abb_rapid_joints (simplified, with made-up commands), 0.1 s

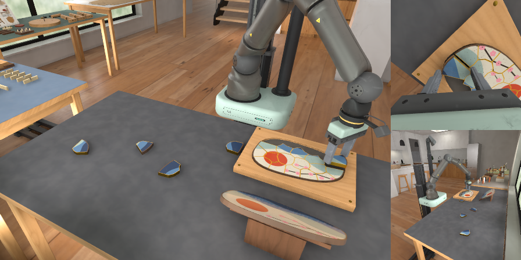R joints -41 31 14 101 -9 49 5, 368 402 835, 0 -1 -100, 81 -59 0, 64. Torso joints 412. Base. Camera 1115 303 1339, -74 -37 -56, -46 89 1
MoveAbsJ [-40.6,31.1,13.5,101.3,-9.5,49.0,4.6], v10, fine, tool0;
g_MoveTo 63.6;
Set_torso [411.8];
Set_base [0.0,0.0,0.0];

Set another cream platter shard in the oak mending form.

MoveAbsJ [-40.6,31.3,13.6,101.2,-9.5,48.7,4.5], v20, fine, tool0;
g_MoveTo 53.7;
